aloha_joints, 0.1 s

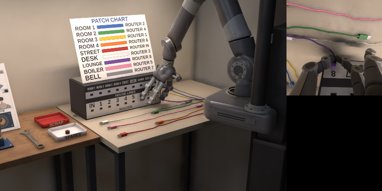R joints 4 19 -6 128 3 25 -102, 525 -68 52, 21 -1 -98, 21 98 4, 0, tips 0 -11 176, 30 103 173, 0 11 179, -30 95 176. Torso joints 774. Base. Camera -509 1372 604, 60 -75 -29, -78 -62 0
[0.063, 0.340, -0.106, 2.229, 0.059, 0.428, -1.773, 0.00, 0.000, -0.011, 0.176, 0.030, 0.103, 0.173, 0.000, 0.011, 0.179, -0.030, 0.095, 0.176, 0.774, 0.000, 0.000, 0.000]

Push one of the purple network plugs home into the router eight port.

[0.068, 0.324, -0.107, 2.236, 0.056, 0.434, -1.779, 0.00, 0.000, 0.004, 0.167, 0.030, 0.112, 0.167, 0.000, -0.014, 0.163, -0.030, 0.107, 0.170, 0.774, 0.000, 0.000, 0.000]
